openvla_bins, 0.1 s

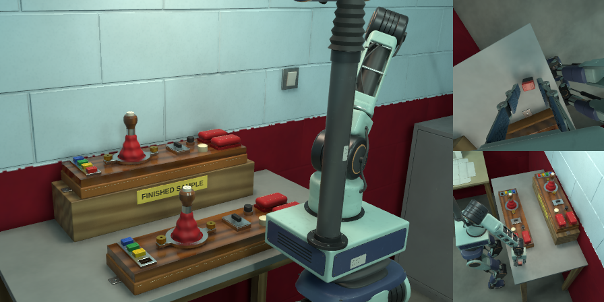R 344 179 1678, -3 95 32, 40 30 -87, 46. Base. Camera 751, 3 -95 -32

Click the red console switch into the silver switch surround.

128 128 128 128 128 128 38 128 128 128
